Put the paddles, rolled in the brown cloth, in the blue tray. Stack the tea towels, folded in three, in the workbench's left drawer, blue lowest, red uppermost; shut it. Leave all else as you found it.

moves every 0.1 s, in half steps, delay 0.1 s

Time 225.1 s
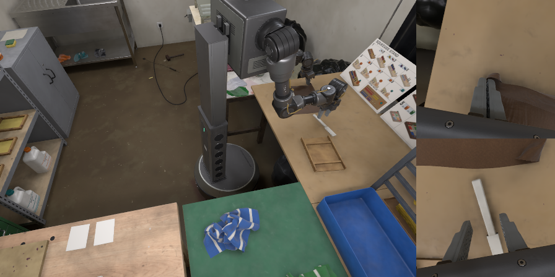C551 R665743484500600500594500534041e591697463 L671752578534594507518500402001e578680576

R512502470
R502500494500500500500
R499500502
hold
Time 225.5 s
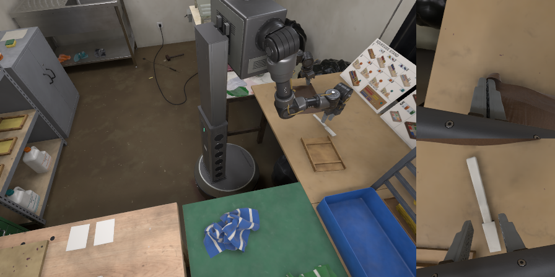C551 R667744479499600500593501536040e593696461 L671752578534594507518501402001e578680576

hold
hold
hold
hold
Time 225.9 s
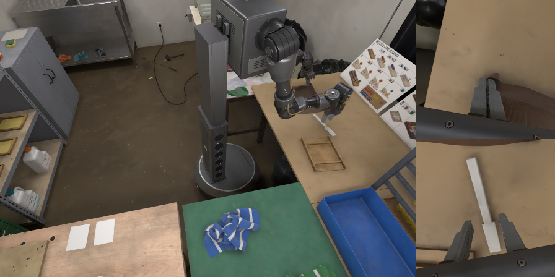C551 R667744479499600500593501536040e593696461 L671752578534594507518501402001e578680576

hold
hold
hold
hold
